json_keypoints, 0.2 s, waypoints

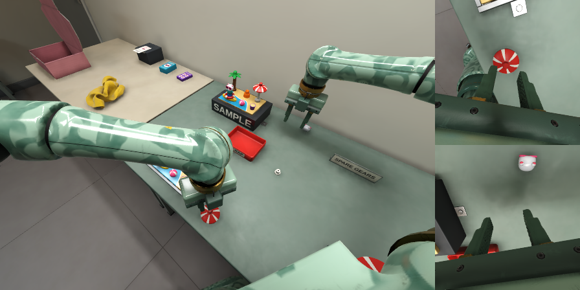R 519 -449 75, 1 1 -100, -81 -59 -2, 50. L 340 -65 70, -1 0 -100, 1 -100 0, 34. Base. Head -20 50. Camera 178 -27 497, 60 -22 -77, -34 -94 0
{"right": {"points": [517.5, -450.7, 195.3, 547.0, -428.5, 75.9, 490.3, -469.4, 74.8]}, "left": {"points": [340.7, -65.4, 190.0, 339.9, -92.2, 70.0, 339.2, -38.5, 70.0]}, "base": [0.0, 0.0, 0.000], "head": [-0.349, 0.874]}

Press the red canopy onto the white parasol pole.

{"right": {"points": [521.3, -496.8, 188.6, 553.6, -479.1, 69.2, 491.6, -511.2, 68.1]}, "left": {"points": [340.7, -65.2, 190.0, 339.8, -92.0, 69.9, 339.2, -38.3, 70.0]}, "base": [0.2, 0.1, 0.000]}
